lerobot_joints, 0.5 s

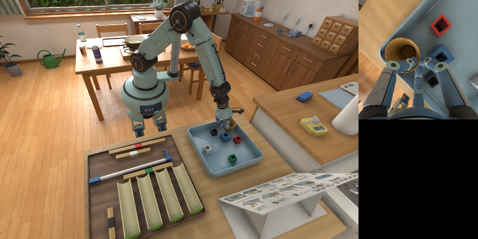R joints -36 33 110 14 14 94, 403 347 59, 16 27 -95, 32 -92 -21, 0, tips 0 -9 146, 5 4 146, -6 4 146. Torso joints 283. Base. Camera 938 -187 773, -65 29 -70, 37 93 5
{"j1.pos": -35.8, "j2.pos": 33.3, "j3.pos": 109.9, "j4.pos": 13.7, "j5.pos": 14.3, "j6.pos": 94.3, "grip.pos": 0, "thumb_x.pos": 0.0, "thumb_y.pos": -9.5, "thumb_z.pos": 146.4, "index_x.pos": 5.2, "index_y.pos": 4.3, "index_z.pos": 145.9, "middle_x.pos": -5.7, "middle_y.pos": 4.0, "middle_z.pos": 145.9, "t1.pos": 282.9, "forward.pos": 0.0, "left.pos": 0.0, "turn_left.pos": 0.0}

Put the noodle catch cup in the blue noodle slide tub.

{"j1.pos": -35.9, "j2.pos": 33.3, "j3.pos": 109.9, "j4.pos": 13.6, "j5.pos": 14.4, "j6.pos": 94.4, "grip.pos": 12, "thumb_x.pos": 0.0, "thumb_y.pos": -20.7, "thumb_z.pos": 146.0, "index_x.pos": 15.1, "index_y.pos": 8.9, "index_z.pos": 146.4, "middle_x.pos": -14.5, "middle_y.pos": 8.5, "middle_z.pos": 146.4, "t1.pos": 282.9, "forward.pos": -0.1, "left.pos": 0.1, "turn_left.pos": 0.0}
